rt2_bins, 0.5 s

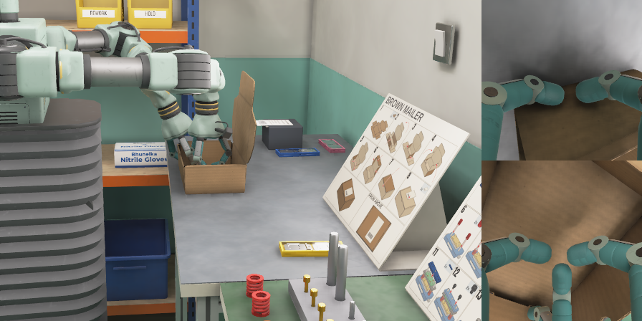R 493 77 790, 0 0 -100, -100 6 0, 14, tips 0 -19 133, 12 7 133, -11 6 133. L 481 228 767, 41 -3 -91, 82 46 35, 28, tips 0 23 132, 9 -2 134, -31 -15 133. Base. Camera 214 -1596 1288, 21 94 -27, 98 -21 2

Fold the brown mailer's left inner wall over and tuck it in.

0 130 132 149 135 126 98 255 128 134 127 123 125 127 131 126 128 128 128 128 128 128 128 255 128 122 126 122 131 125 134 131 125 128 128 128
